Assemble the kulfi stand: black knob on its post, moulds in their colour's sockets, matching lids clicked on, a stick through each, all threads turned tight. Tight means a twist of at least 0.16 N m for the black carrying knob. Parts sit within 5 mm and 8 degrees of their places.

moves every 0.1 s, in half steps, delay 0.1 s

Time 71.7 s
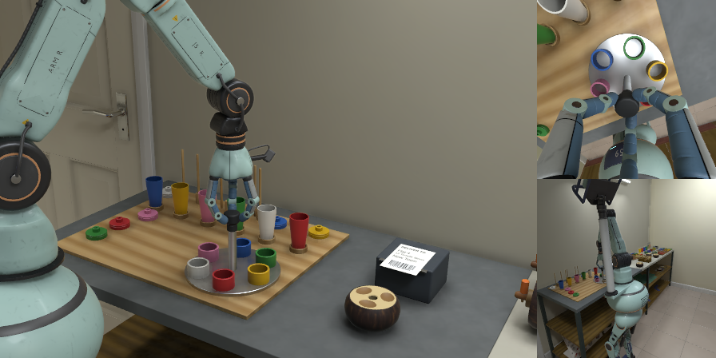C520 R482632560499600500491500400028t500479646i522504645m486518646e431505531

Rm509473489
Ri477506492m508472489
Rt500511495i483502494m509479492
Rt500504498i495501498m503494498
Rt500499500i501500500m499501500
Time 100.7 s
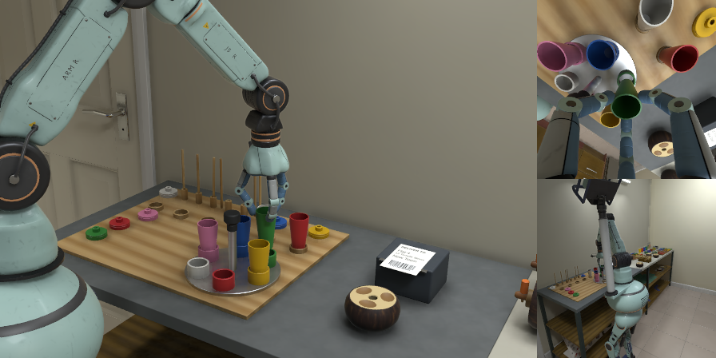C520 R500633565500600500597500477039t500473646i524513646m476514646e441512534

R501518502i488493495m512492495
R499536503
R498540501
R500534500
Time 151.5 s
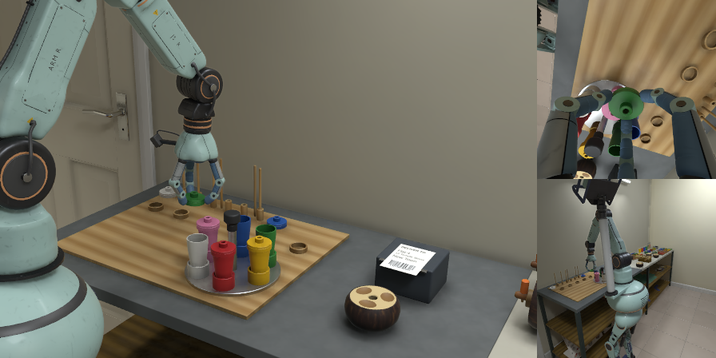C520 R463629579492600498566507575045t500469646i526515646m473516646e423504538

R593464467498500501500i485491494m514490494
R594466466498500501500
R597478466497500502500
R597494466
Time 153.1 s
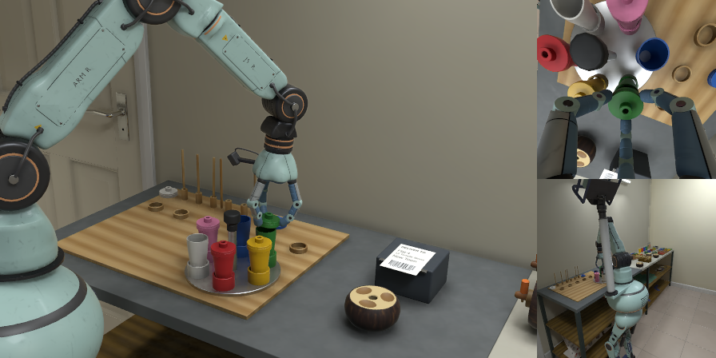C520 R501638566487599496565512575045t500469646i526514646m473515646e449519538

R500510500
R500506500
R494502499t500512496i486490495m515492495
R492502498
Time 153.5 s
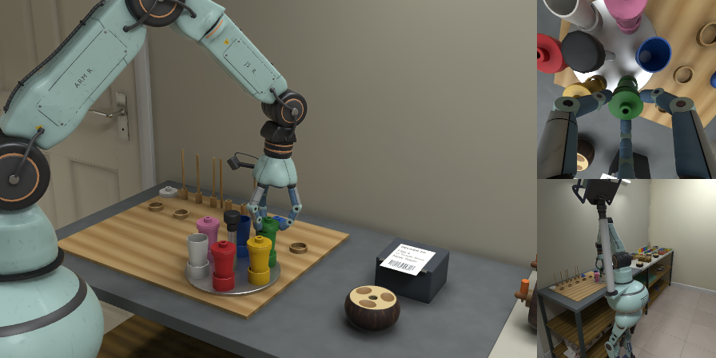C520 R500639566487599496565512575045t500469646i526514646m473515646e449519538

R494504499
R500506500
R500506500501500494500
R500506500503500486500
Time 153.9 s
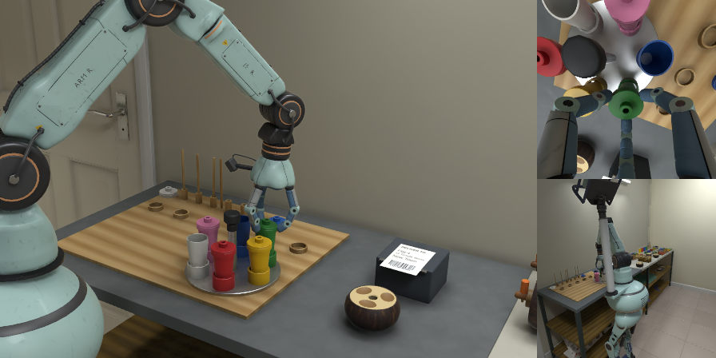C520 R500640566488599496565511575045t500469646i526514647m473515646e449519538

R497506499504500483500
R497506499504500483500i485491494
hold
hold
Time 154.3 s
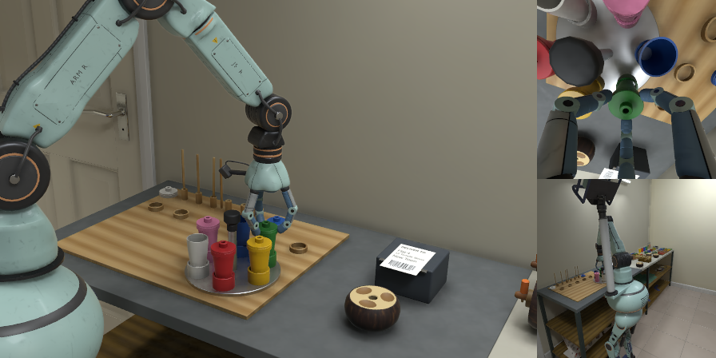C520 R500641566499600498566502575045t500469646i526514647m473515646e446517537

hold
R500502500t500520492i476487487m523485488
R500506500t500527487i467482480m531480481
R500510500t500528487i467482480m532480481
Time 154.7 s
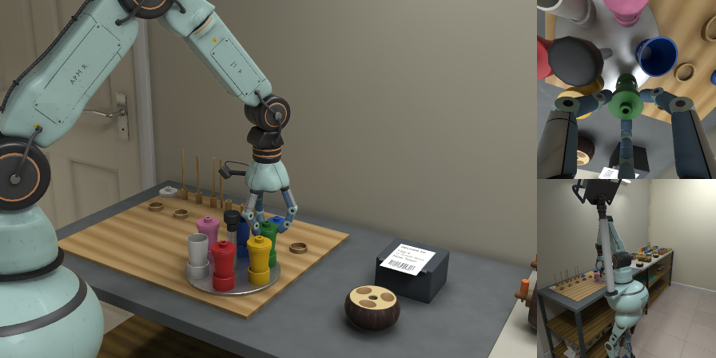C520 R500642566499600498566502575044t500470646i525514646m473515646e446516537

R500512500i468481480m532480480
R500516500
R500518500
R500516500
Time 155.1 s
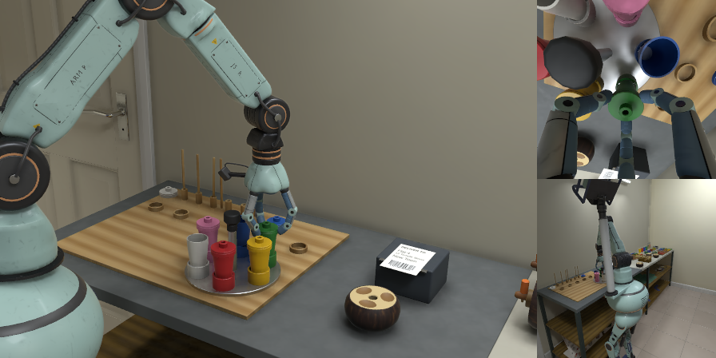C520 R500643566500600498566501575043t500470645i525514645m474515645e446517538

R500516500t500527488m533481481
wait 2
R500512500
R500508500
R500506500
R500504500t500521492i474485487m526485488
Rt500507498i491495497m509494497
Rt500499500i501500500m499500500
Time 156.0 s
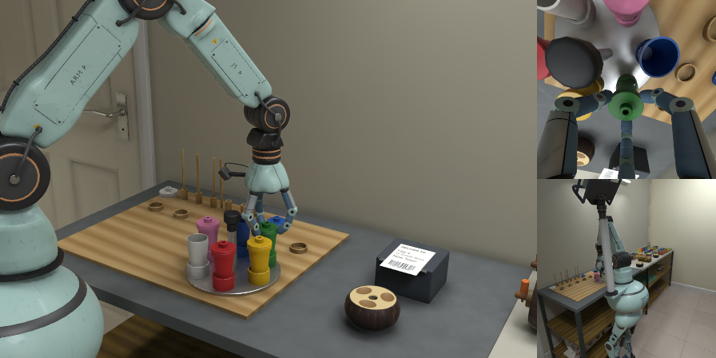C520 R500642566499600498566502575044t500470646i525514646m473516646e446517538

Rt500497500i502501500m498501500
Rt500497500i502501500m498501500
hold
hold
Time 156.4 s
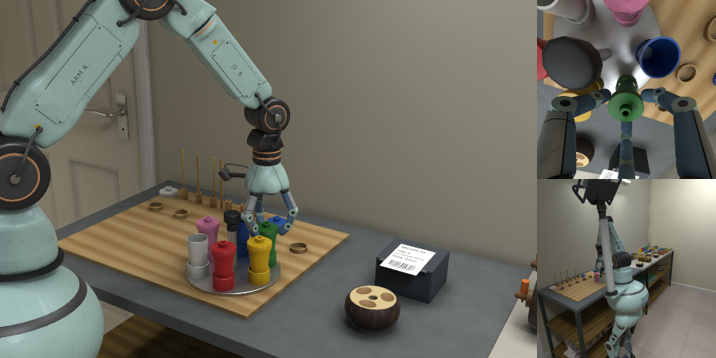C520 R500643566499600498566502575051t500466646i528516646m471517646e446517538

hold
R500496500t500499500i502502500m499501500
R500474500500498500500i503502500m498501500
R498448504500496500500t500494501i507504501m494503501
R488422515500492500500t500490501i509505501m491505501
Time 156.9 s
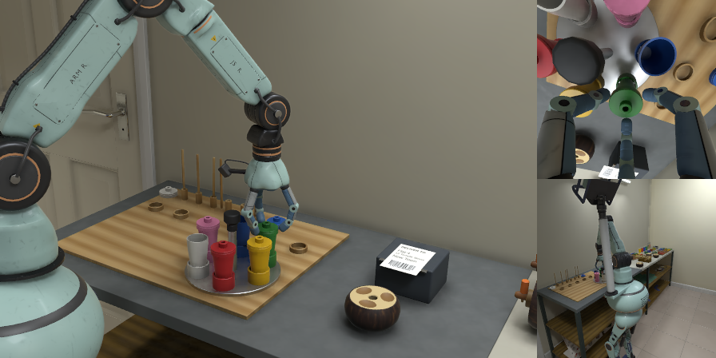C520 R500639566499600498565502576054t500465646i530517646m470518646e445516537

R477410531499490498500
R464418551499488498500
R451436572500488500500
R444458583501488502500
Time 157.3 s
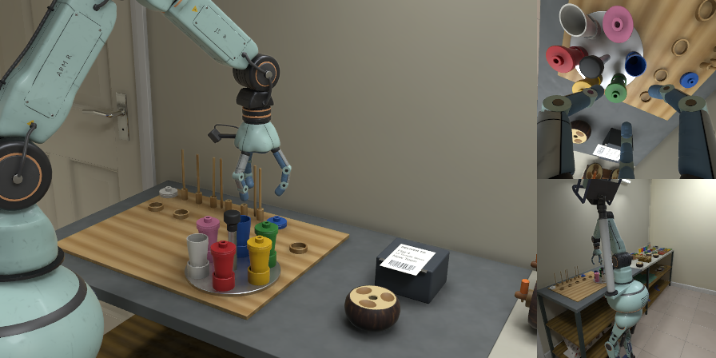C520 R492620577501600498558501581073t500456647i538522647m461522647e433507536

R440474588500486500500
R440486591502486499500
R438494592503488501500
R438498592501488502500
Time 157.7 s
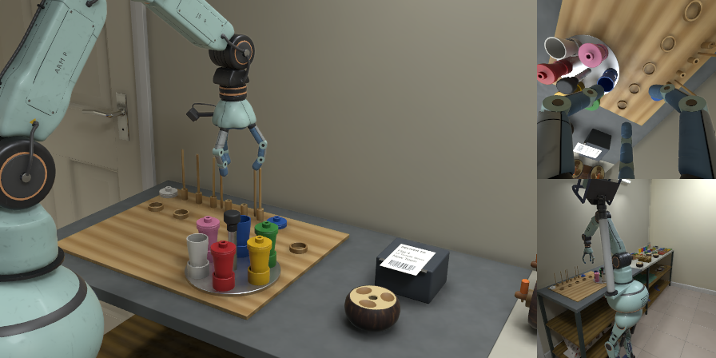C520 R479616597502600499550500587073t500456647i538522647m461522647e427508543

R438500592500488500500
R436500593500488500500
R438498592502486499500
R440498591503486501500
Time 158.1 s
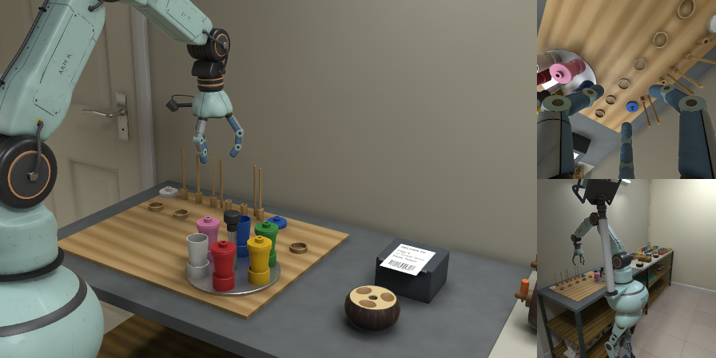C520 R467615615502600498543501590073t500456647i538522647m461522647e424511550

R440500591501488502500
R436500593500488500500
R436500593502488499500
R438498592502488499500
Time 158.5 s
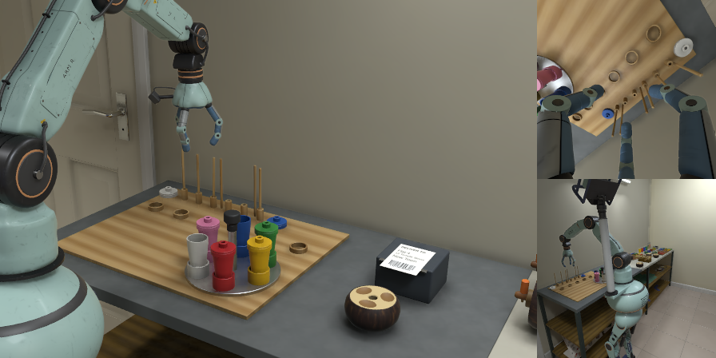C520 R452615638503600499533500595073t500456647i538522647m461522647e419519564

R438498592502486499500
R438500592500486500500
R440506591501488502500
R446530582503488501500
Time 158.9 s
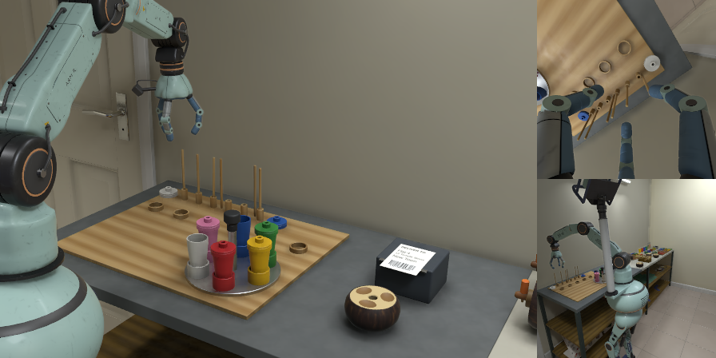C520 R439615658503600498523501597073t500456647i538522647m461522647e415531577

R454558570502486499500
R467584549502486499500
R478602533502488499500
R489608519502488499500
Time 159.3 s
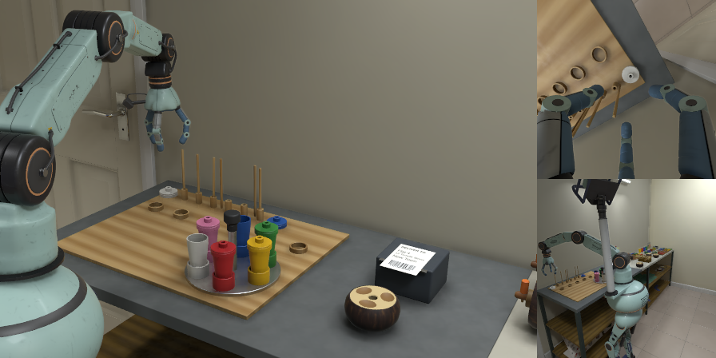C520 R431629669504600499514500599073t500456647i538522647m461522647e412544586

R495608510500488500500
R499586506500490500500
R499562503502492499500
R500530500
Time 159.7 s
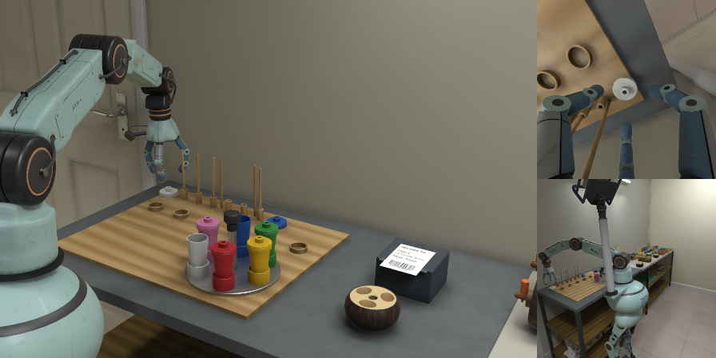C520 R430651672505600499506500600073t500456647i538522647m461522647e412557592

hold
hold
hold
R499518498
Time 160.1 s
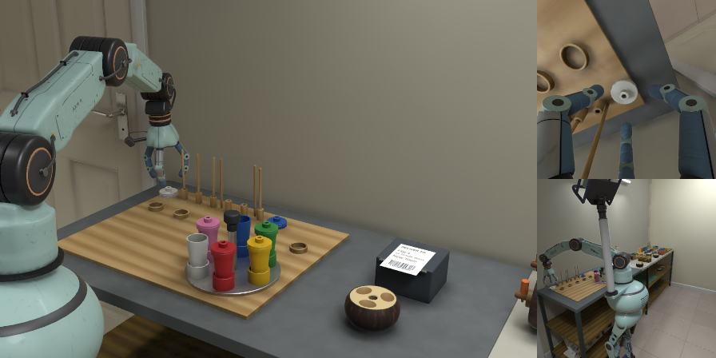C520 R430653671505600500505500600073t500456647i538522647m461522647e412557592

R499536498
R499540498
R500532500
R500524500
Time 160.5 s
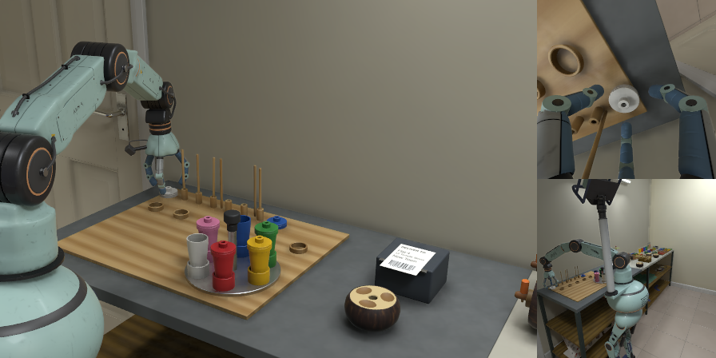C520 R430659671505600500505500600073t500456647i538522647m461522647e412560593

R500516500t500506500i494497500m505497500
R500508500t500512500i489494500m510494500
R500504500t500512500i489494500m511494500
Rt500513500i489494500m511494500
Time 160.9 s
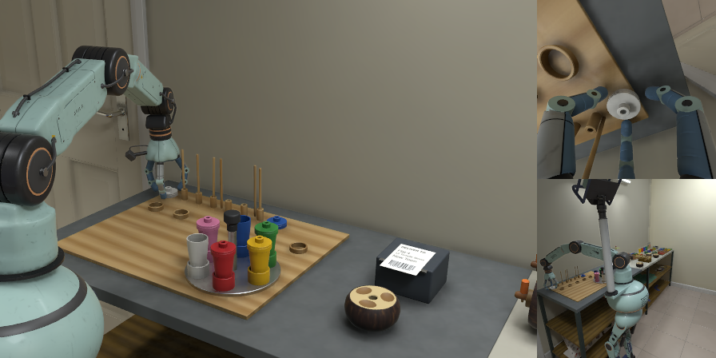C520 R430662671505600500505500600057t500464647i531518647m467519647e412563593

Rt500506500i495497500m505497500
Rt500501499i498499499m502498499
Rt500505497i492495496m508494496
Rt500511496i486492494m514491494
Rt500514495i484491493m517490493
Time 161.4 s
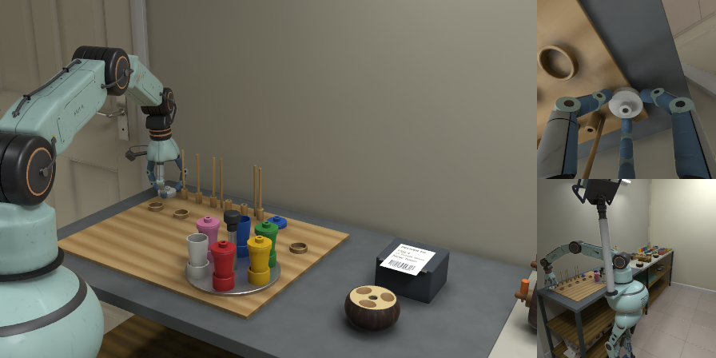C520 R430662671505600500505500600045t500469646i525515646m472516646e412563593

R500496500
R500476500
R499448498499498498500
R500418496501494497500
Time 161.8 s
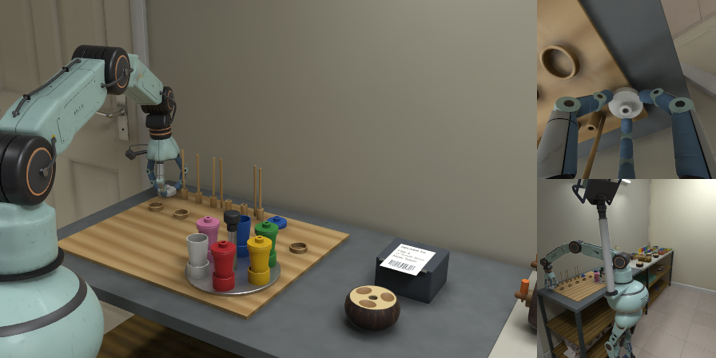C520 R430660671505600500505500600044t500470646i525514646m473516646e412562593

R500398493501494497500
R502388489501494497500
R505390482501492497500
R509394470499492498500
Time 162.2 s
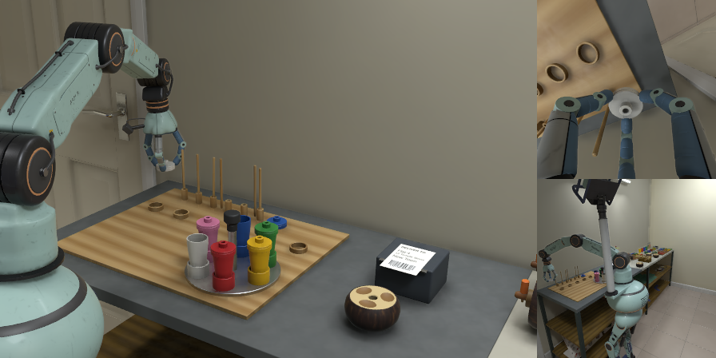C520 R430640670507600501501499600044t500470646i525514646m473516646e411548588

R514404455499494498500
R521434432501494497500
R527470409501494497500
R531496397499492498500
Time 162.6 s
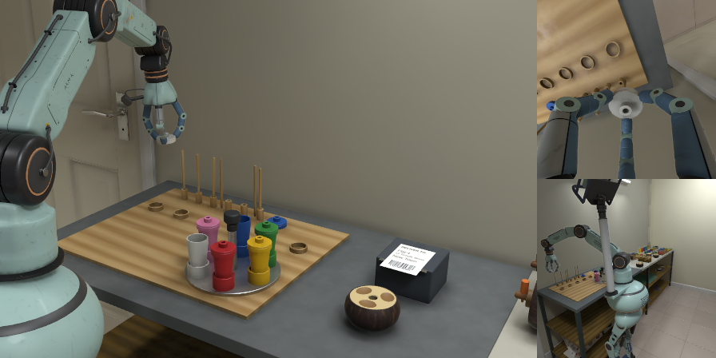C520 R434619657509600502495498600044t500470646i525514646m473516646e411525573

R532508394498492497500
R532514394498494497500
R530516395499494498500
R531516392499494498500
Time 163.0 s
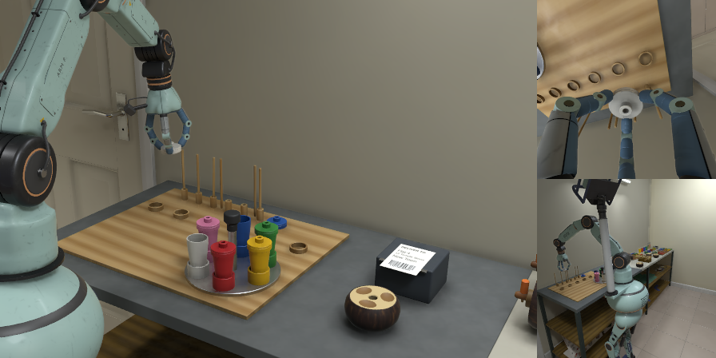C520 R440620637511599503490498599044t500470646i525514646m473516646e412515562

R532514391500494496500
R532514394500494496500
R532514394498492497500
R532514394498492497500
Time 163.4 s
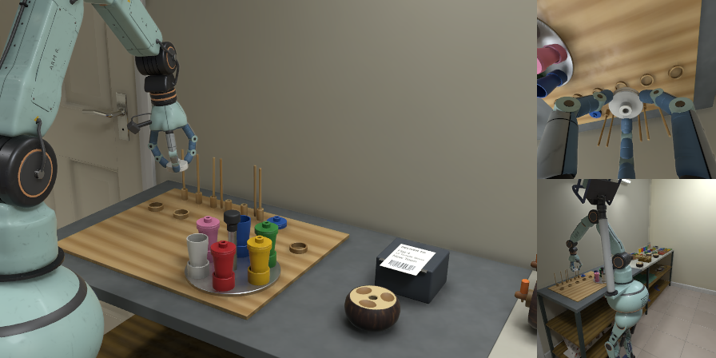C520 R447624613513599504485498599044t500470646i525514646m473516646e413506548

R534516393498494497500
R534516393498494497500
R532514394500494496500
R532514394500494496500
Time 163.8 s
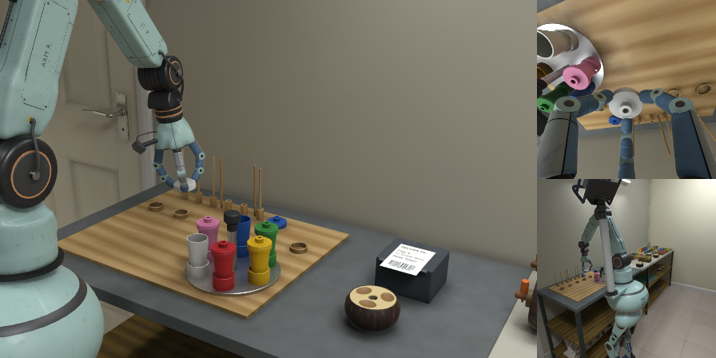C520 R454627587515599505478498598044t500470646i525514646m473516646e413499534

R532516394498494497500
R533516396498494497500
R531518400498494497500
R525518420498494497500
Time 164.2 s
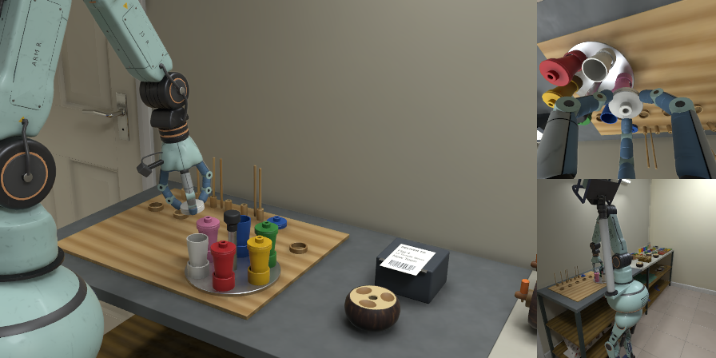C520 R460630567516599506474499597044t500470646i525514646m473516646e413497527

R517516444
R510510472499498498500
R503504491
hold
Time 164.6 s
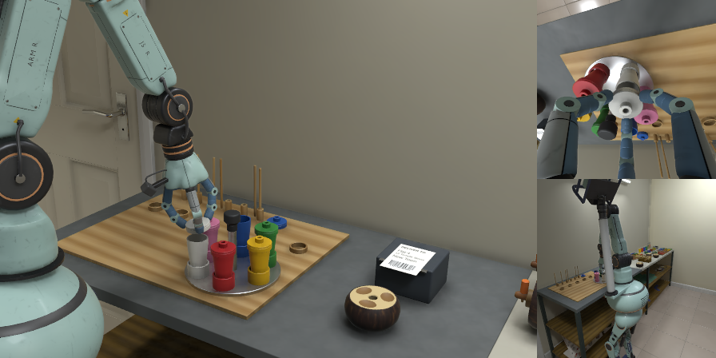C520 R464633553517598506471499596044t500470646i525514646m473516646e415497524

hold
R496510500498500504500
R492522498497500507500
R494522499
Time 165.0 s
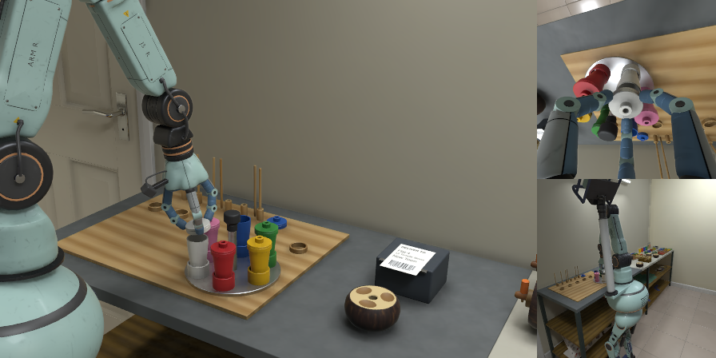C520 R463635553516599505471500596044t500470646i525514646m473516646e417498525

R497516499
R498510501
hold
R506502501
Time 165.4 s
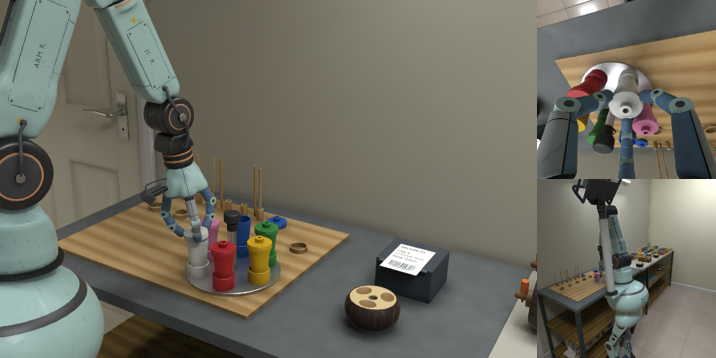C520 R462638553515599505471500596044t500470646i525514646m473516646e419499527

R508502502
R506504501
R503506501
R500506500497500507500
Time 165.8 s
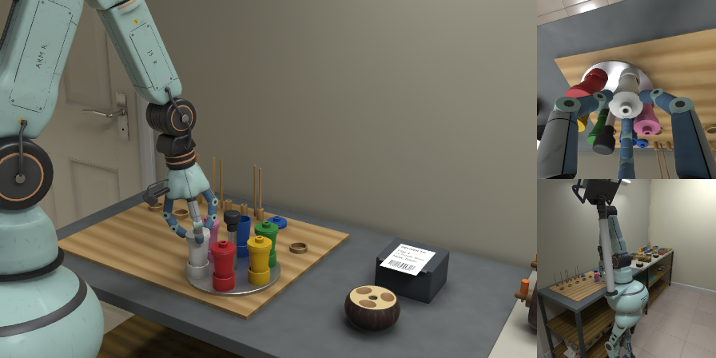C520 R464639553515599505471500596044t500470646i525514646m473516646e420500528

R501506502494500513500
R503506501495500518500
R503506501496500517500
R501504502
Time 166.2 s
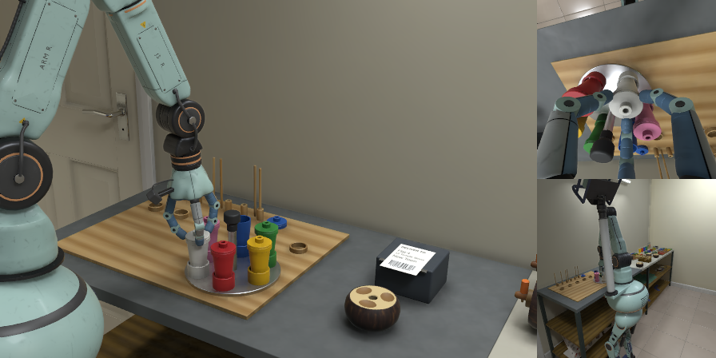C520 R464640553505600501471500596044t500470646i525514646m473516646e425502529

R500502500499500503500
hold
hold
R500504500t500516494i480490491m520487491
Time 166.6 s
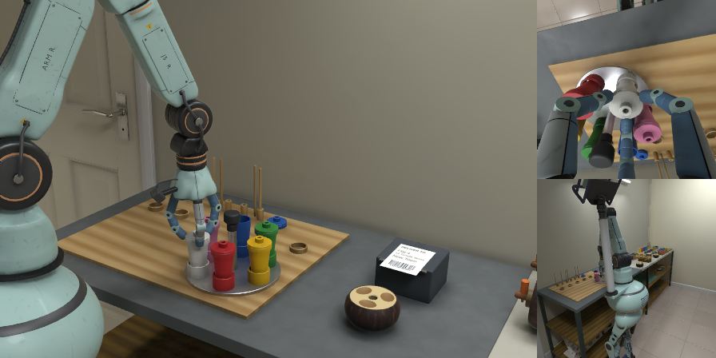C520 R464641553502600501471500596044t500470646i525514646m473516646e425502530

R500506500t500525489i470484483m530481483
R500510500t500528487i467482479m534479479
R500514500
R500518500i467481480
R501520502m534480480
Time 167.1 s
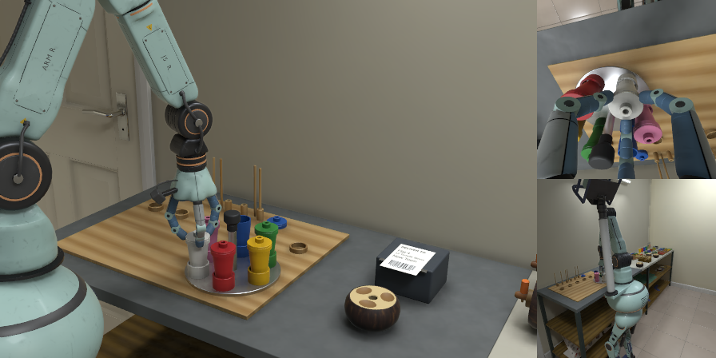C520 R464641553502600501471500596043t500471645i524515645m473515645e426502530

R501518502
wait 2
R501514502
R501508502
R501506502
R501504502t500521491i474485486m527485486
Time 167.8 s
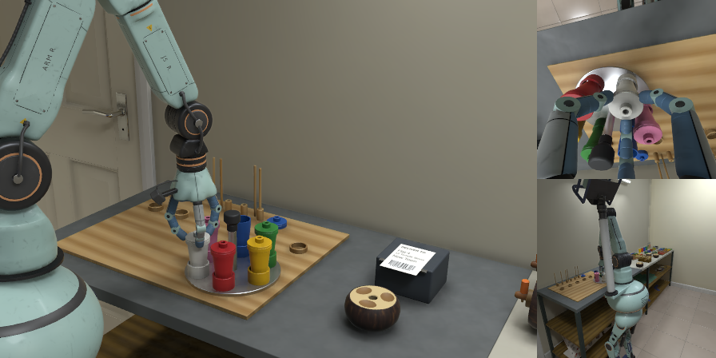C520 R464641553502600501471500596043t500471645i524514645m473515646e426502530

Rt500507498i491494497m510494497
Rt500499500i501500500m499500500
R500504500t500497500i502502500m497501500
Rt500497500i503502500m497502500
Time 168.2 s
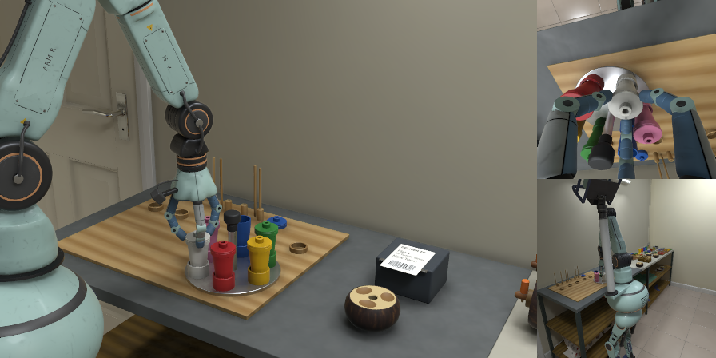C520 R464641553502600501471500596048t500468646i526515645m471516646e426502530

Ri502502500
hold
Rt500498500i503502500
R500496500i503502501
